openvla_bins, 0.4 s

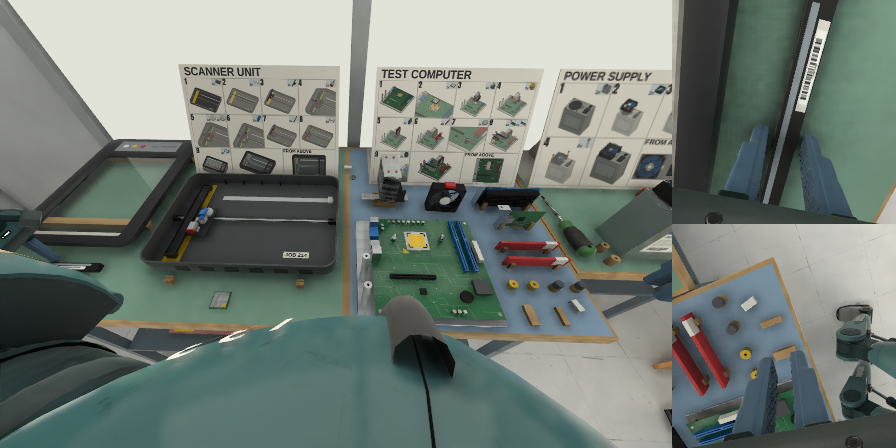R 446 84 337, 0 64 77, -18 75 -63, 13. L -639 88 546, 0 64 77, -2 77 -64, 27. Base. Head 14 50. Camera 494, 0 -64 -77

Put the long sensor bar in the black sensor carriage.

128 128 128 128 128 128 30 128 128 128 128 127 129 0 128 128 128 128 128
